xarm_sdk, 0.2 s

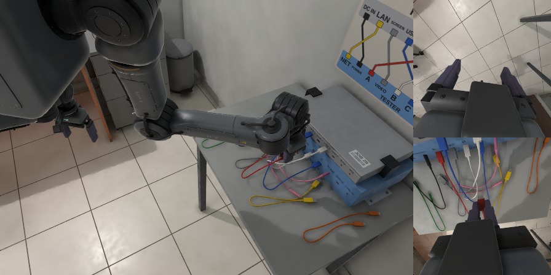R 187 -581 932, 11 -16 -98, -80 -60 1, 15. L 220 120 820, 0 0 -100, 0 -100 0, 94. Base. Camera -342 -443 1604, 63 12 -77, 19 -98 1
right.set_servo_cartesian([187.5, -580.7, 932.0, 179.5, -11.5, -53.1])
right.set_gripper_position(135)
left.set_servo_cartesian([220.2, 120.3, 820.4, -180.0, 0.0, 0.0])
left.set_gripper_position(850)
base.move(0.0, 0.0, 0.0)

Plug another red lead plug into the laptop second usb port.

right.set_servo_cartesian([227.5, -607.2, 934.0, 179.7, -11.7, -53.1])
right.set_gripper_position(0)
left.set_servo_cartesian([220.2, 119.6, 820.4, -180.0, 0.0, 0.0])
base.move(0.0, -0.1, 0.0)
